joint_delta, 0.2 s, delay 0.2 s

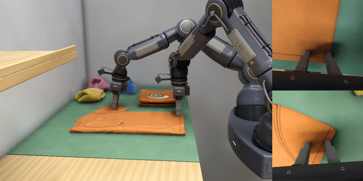R joints 4 56 11 59 -34 60 16, 664 -211 796, 18 0 -98, -1 -100 0, 33. L joints -49 55 -3 89 -15 52 58, 374 -136 794, 1 0 -100, 0 -100 0, 34. Torso joints 402. Base. Camera 404 1041 1192, 12 -96 -25, -99 -12 -2

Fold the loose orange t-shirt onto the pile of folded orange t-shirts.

R496504499501499496501486 L505498501506501500495485 B500500500
